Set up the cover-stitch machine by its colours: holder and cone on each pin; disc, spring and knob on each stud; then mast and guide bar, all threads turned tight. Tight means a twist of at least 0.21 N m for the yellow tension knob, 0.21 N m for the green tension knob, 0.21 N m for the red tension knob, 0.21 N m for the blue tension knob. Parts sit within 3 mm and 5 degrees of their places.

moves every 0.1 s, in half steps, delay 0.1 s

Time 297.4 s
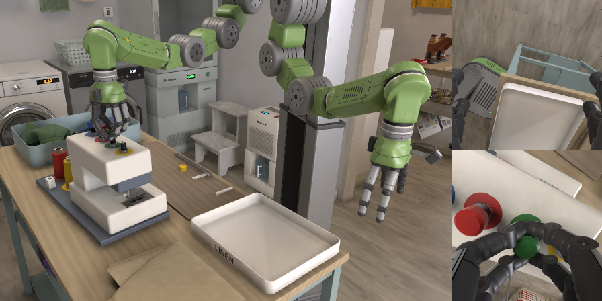C523 R419594500500600500590500456000t519495646i518506645m482507646r482496645e466546559 L584605434500600500439500421126t518574647i518426647m482426647r482574647e554565501

R501500506500616500500
R501498506500616500500
R502498504500618500500
R504500505500618500500
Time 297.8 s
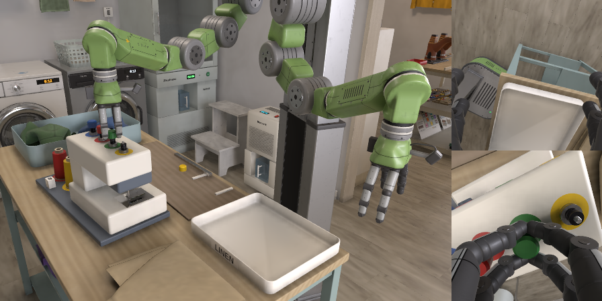C523 R419594500500600500512500401000t519495646i518506645m482507646r482496645e466548559 L584605434500600500439500421126t518574647i518426647m482426647r482574647e554565501

R504498505500618500500
R504498505500618500500
R504500505500618500500
R505498504500616500500
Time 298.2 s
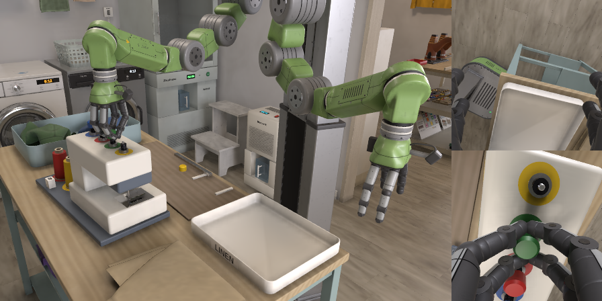C523 R419594501500600500439500421000t519495645i518507645m482507646r482496645e466549559 L583605434500600500439500421126t518574647i518426647m482426647r482574647e554565501

R505498504500606500500
R503500502499588502500
R503498502499552502500
R505498504500518500500
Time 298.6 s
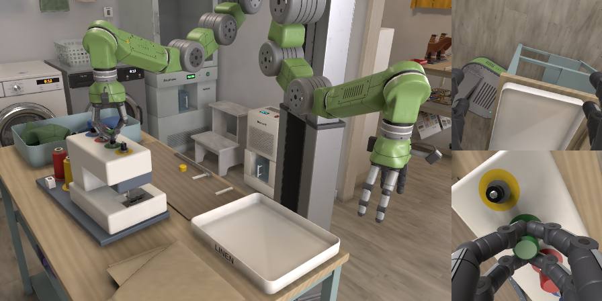C523 R419594501500600500402500481000t519495646i518506645m482507646r482496645e466550559 L584605434500600500439500421126t518574647i518426647m482426647r482574647e554565501

Rt500507497i500488495m500487494r500511495
Rt500509496i500487494m500485493r500513494
Ri500486494
Rt499504497i500491496m500490495r500508496
R503496502t499496500i500501499m500500499r500497499
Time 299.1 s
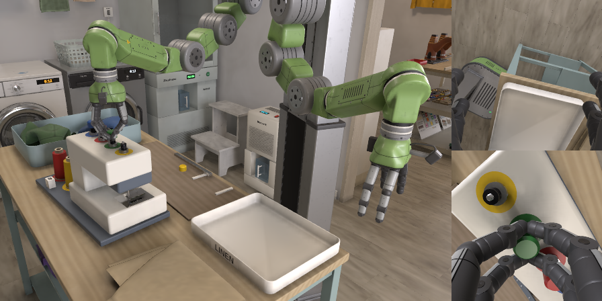C523 R419594501500600500401500485000t519495645i518507646m482507646r482496645e466550559 L584605434500600500439500421126t518574647i518426647m482426647r482574647e554565501

Rt499491501i500507501m500507501r500490501
R503496502498494499500t499491501i500509501m500508501r500490501
R505496504498462499500t499492502i500508502r500490502
R502498504500426500500t500497501i500504501m500504500r500496501
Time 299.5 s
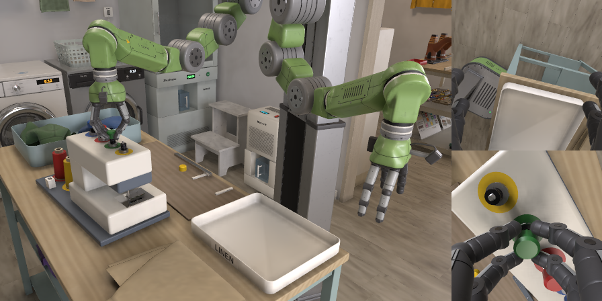C523 R419594501500600500404500473013t518485647i518515647m482514647r482486646e466550559 L584605434500600500439500421126t518574647i518426647m482426647r482574647e554565501

R499500504500402500500i500501500m500501500
R500498503500388500500i500499500
R500498503500382500500r500501500
R500498503500382500500
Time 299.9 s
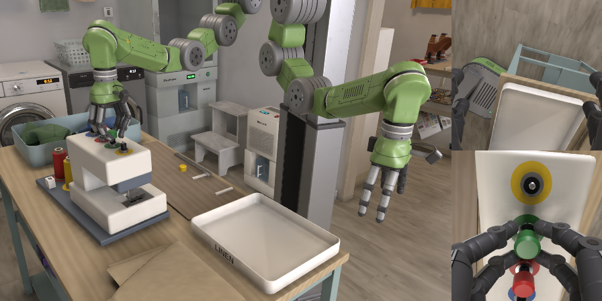C523 R419594501500600500453500412015t518484647i518515647m482515647r482484647e466548559 L584605434500600500439500421126t518574647i518426647m482426647r482574647e554565501

R502498504500382500500
R503498502499382502500
R503498502500382500500
R502498504500382500500
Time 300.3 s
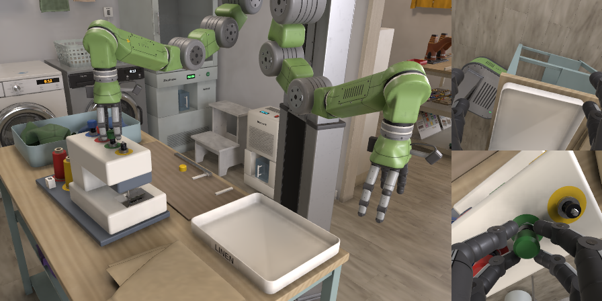C523 R419594501500600500539500408015t518484647i518515647m482515647r482485647e466548559 L584605434500600500439500421126t518574647i518426647m482426647r482574647e554565501

R500498503500382500500
R502500504500384500500
R503498502500384500500
R500498503500382500500
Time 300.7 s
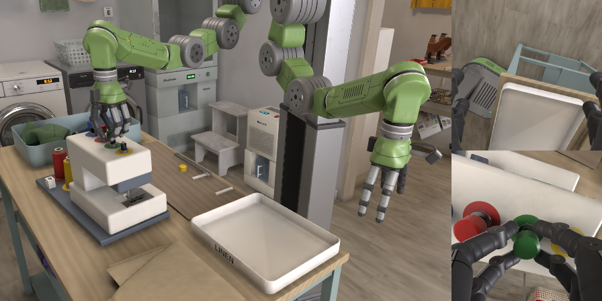C523 R419594501500600500592500462015t518484647i518515647m482515647r482485647e466546560 L584605434500600500439500421126t518574647i518426647m482426647r482574647e554565501

R502498504500382500500
R503498502500382500500
R503498502500384500500
R502498504500382500500
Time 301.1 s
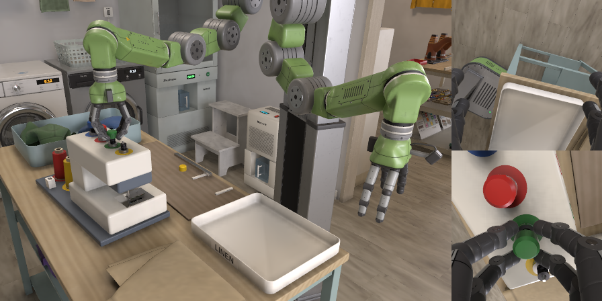C523 R419594500500600501582500557015t518484647i518515647m482515647r482485647e467543560 L584605434500600500439500421126t518574647i518426647m482426647r482574647e554565501

R502498504500382500500
R502498504500382500500
R500498503497384500500
R502498501498382499500
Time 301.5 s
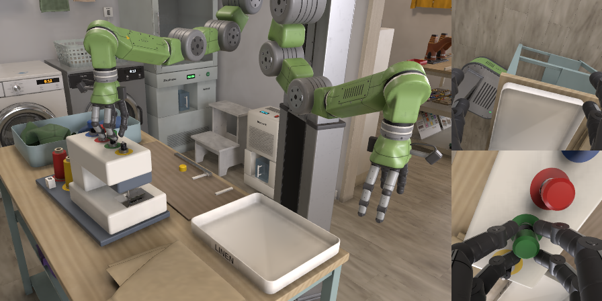C523 R419594501500600501518499598015t518484647i518515647m482515647r482485647e467541560 L584605434500600500439500421126t518574647i518426647m482426647r482574647e554565501

R502498504500382500500
R502498504499382502500e502492501
R502500504500382500500
R500498503500384500500
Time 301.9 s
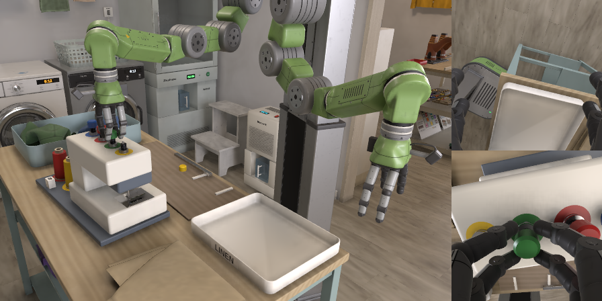C523 R419594501500600500426500568015t518484647i518515647m482515647r482485647e467538561 L584605434500600500439500421126t518574647i518426647m482426647r482574647e554565501

R500496503500394500500
R502498504500410500500
R502498504500446500500
R503498502
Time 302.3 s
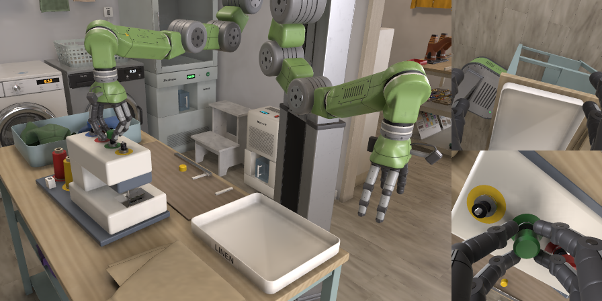C523 R419594501500600501401500511015t518484647i518515647m482515647r482485647e467535561 L584605434500600500439500421126t518574647i518426647m482426647r482574647e554565501

hold
hold
Rt500504500i500496500m500497500r500503500
Rt500506500i500494500m500495500r500505500
Rt500506500i500494500m500495500r500505500
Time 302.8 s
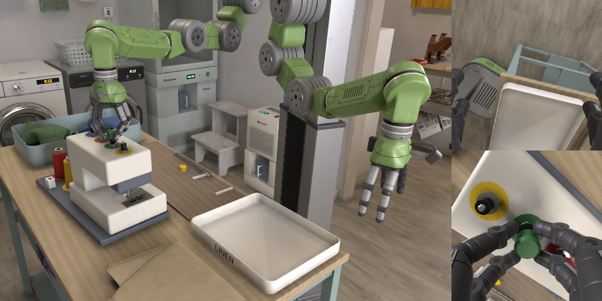C523 R419594501500600501401500510013t518485647i518514647m482514647r482486647e467534561 L584605434500600500439500421126t518574647i518426647m482426647r482574647e554565501

Rt500506500i500494500m500495500r500506500
Rt500506500i500494500m500495500r500506500
Rt500505499i500495499m500495500r500506500
Rt500505498i500493497m500495498r500505498
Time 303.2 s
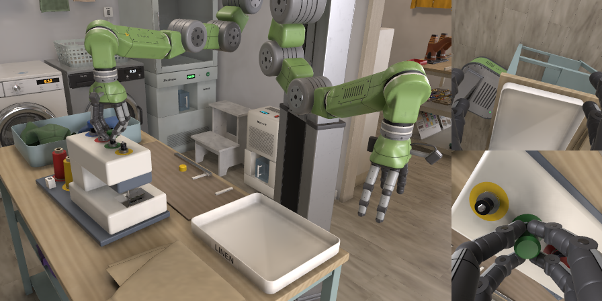C523 R419594500500600500401500510000t518493648i518508648m482508647r482493647e467534561 L584605434500600500439500421126t518574647i518426647m482426647r482574647e554565501

Rt500509496i500487494m500489495r500511495
R502498504497506500500t500510495i500485493m500487494r500513494
R500496503497538500500t500509496r500512494
R502492504500574500500r500510495
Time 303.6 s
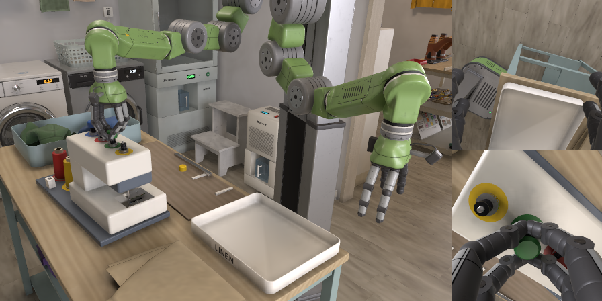C523 R419594500500600500403500522000t519497646i518504646m482505646r482497646e467536561 L584605434500600500439500421126t518574647i518426647m482426647r482574647e554565501

R502492504500600500500
R502492504500612500500
R502492504500616500500t499508496i500488494m500489495r500511495
R502494504500618500500i500487494m500488494r500511494
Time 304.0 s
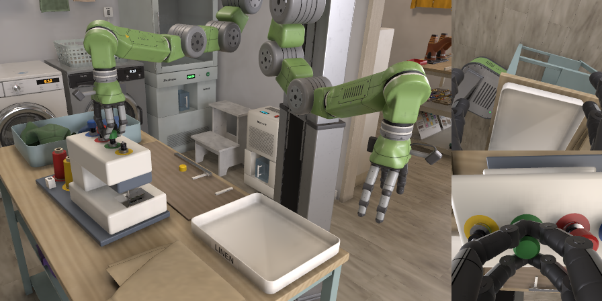C523 R419594501500600500449500586000t520497646i518503646m482505646r482497646e467539561 L583605434500600500439500421126t518574647i518426647m482426647r482574647e554565501

R502492504499618502500i500488494
R502494504499618502500
R502494501500618500500
R502494501500618500500
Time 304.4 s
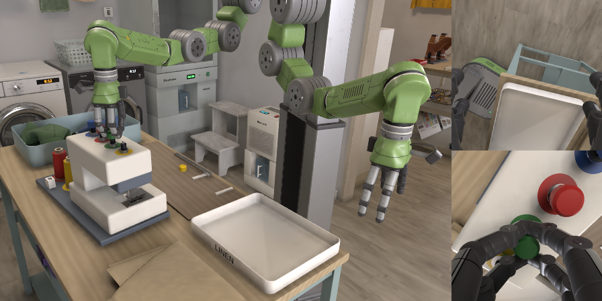C523 R419594501500600500535500594000t520497646i518503646m482504646r482497646e467543561 L584605434500600500439500421126t518574647i518426647m482426647r482574647e554565501

R500494503500618500500i500487493
R500494503500618500500
R500494503500618500500
R500494503500618500500t499508496
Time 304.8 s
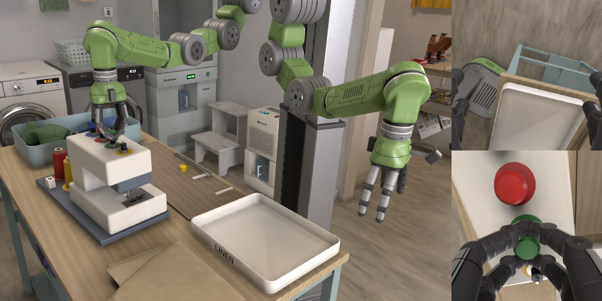C523 R419594501500600500595500532000t520497646i518503646m482504646r482497645e466545560 L584605434500600500439500421126t518574647i518426647m482426647r482574647e554565501

R500494503500618500500m500488494r500511494
R502494504500618500500
R500494503500618500500
R500494503499618502500
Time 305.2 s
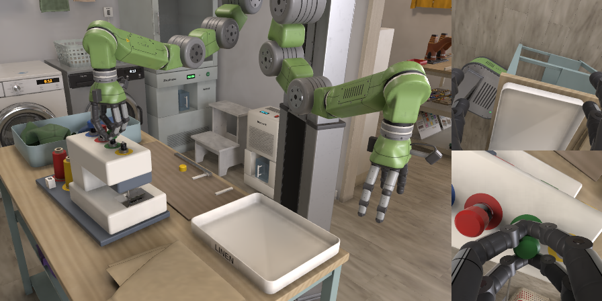C523 R419594500500600501585500447000t520498646i518503646m482504646r482497645e466547560 L584605434500600500439500421126t518574647i518426647m482426647r482574647e554565501

R502494504499618502500
R502494504500616500500
R502494504500618500500
R502494504500618500500
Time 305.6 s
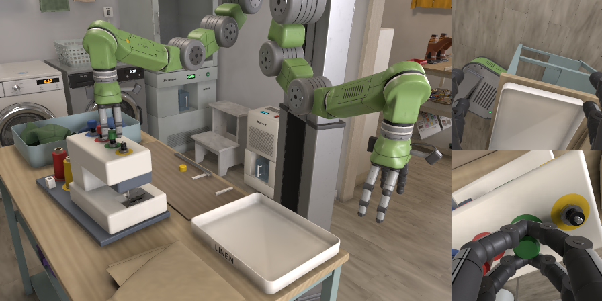C523 R419594500500600500523500403000t520497646i518503646m482504646r482497645e466548559 L584605434500600500439500421126t518574647i518426647m482426647r482574647e554565501

R502494504500618500500t499509496
R502494504499618502500m500487494
R502494504499618502500t499508496m500488494r500511495
R502494504500616500500t499507496i500489494m500490495r500509495
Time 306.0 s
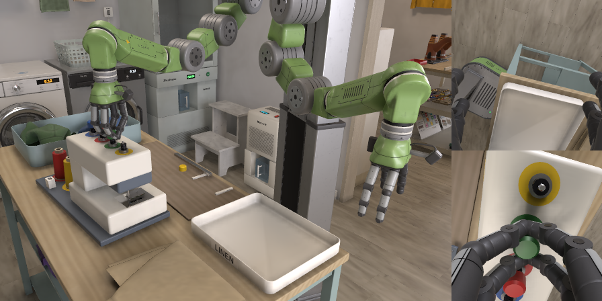C523 R419594500500600500439500421000t520497646i518503646m482504646r482497645e466549559 L584605434500600500439500421126t518574647i518426647m482426647r482574647e554565501

R502494504500608500500i500489495r500509496
R502494504499592502500i500488494m500489495r500510495
R502494504499554502500t499509496i500486493m500487494r500512494
R502494504500518500500
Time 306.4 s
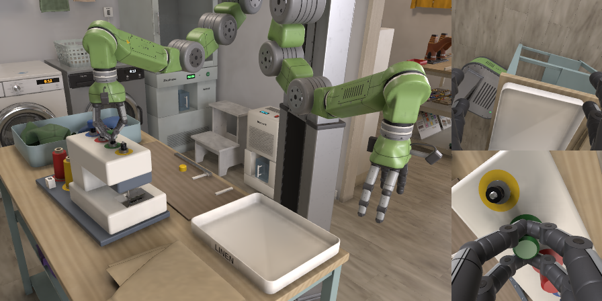C523 R419594501500600500401500484000t520497646i518503646m482504646r482497646e466550559 L584605434500600500439500421126t518574647i518426647m482426647r482574647e554565501

Ri500488494m500489494r500511494
Rt499507497i500490495m500491496r500509496
Rt499506497i500491495m500492496r500508496
Rt499500499i500498498m500498498r500501498
R502492504t499488500i500511500m500511500r500489500
R502492504498500499500t499480501i500520501m500518501r500481501
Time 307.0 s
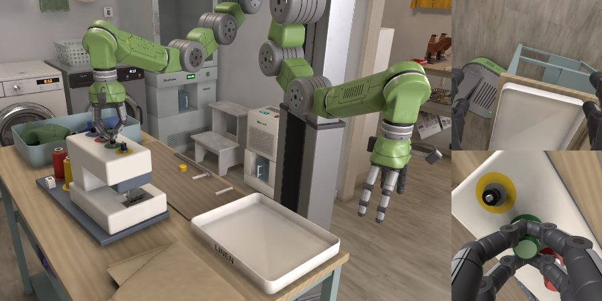C523 R419594501500600500401500485000t520496646i518503646m482505646r482496646e466549559 L584605434500600500439500421126t518574647i518426647m482426647r482574647e554565501

R504490505498496499500t499481501i500521501m500519501r500480501
R504496505500470500500r500485500
R502498504500438500500t500497500i500505500m500505500r500494500
R502498501500412500500r500499500
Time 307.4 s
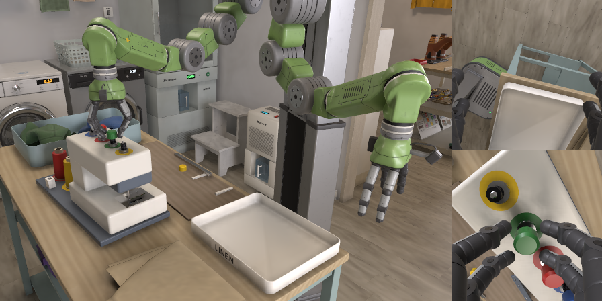C523 R419593501500600499405500470033t519476647i518524647m482524647r482475646e466549559 L584605434500600500439500421126t518574647i518426647m482426647r482574647e554565501

R500498503500396500500
R502498504500388500500r500501500
R502496504500386500500
R503494502500386500500
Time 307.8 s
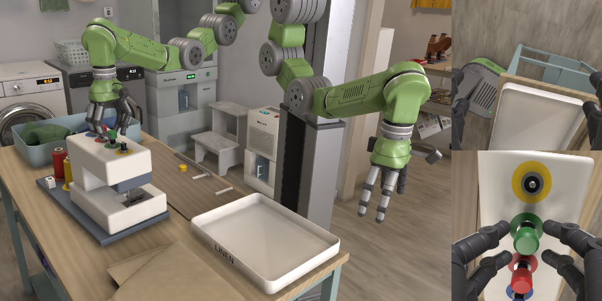C523 R419593501501600500445500416033t519476647i518524647m482524647r482475646e465548559 L584605434500600500439500421126t518574647i518426647m482426647r482574647e554565501

R503496502500386500500
R502496504500386500500
R502494504500388500500
R502496501500386500500
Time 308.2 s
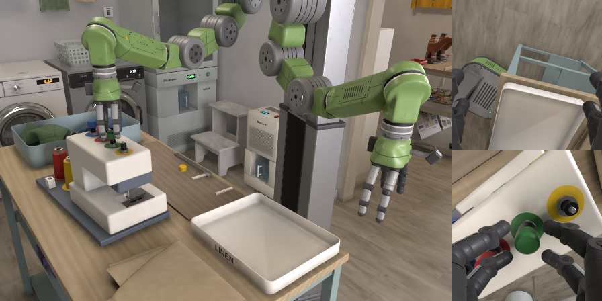C523 R419592501501600501538500407033t519476647i518524647m482524647r482476646e466546559 L584605434500600500439500421126t518574647i518426647m482426647r482574647e554565501

R502498501500386500500
R502498504500388500500
R502498504500386500500
R503498502500386500500
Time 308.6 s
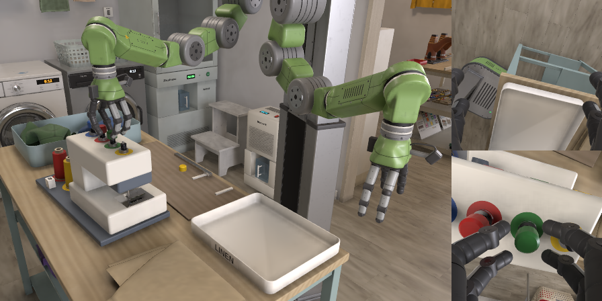C523 R419592501500600501595500468033t519476647i518524647m482524647r482476646e466544559 L584605434500600500439500421126t518574647i518426647m482426647r482574647e554565501

R503498502500386500500
R502498504500386500500
R503498502500386500500
R504498501498386499500
